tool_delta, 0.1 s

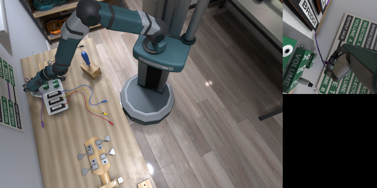R -610 812 436, -85 43 31, -37 -6 -93, 0, tips 18 35 106, 19 55 108, 6 45 63. Base. Camera 1712, 3 90 43, 100 -3 0

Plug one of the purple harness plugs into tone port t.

R502494509501494496500t501509496i502492495m500500500 B500500500
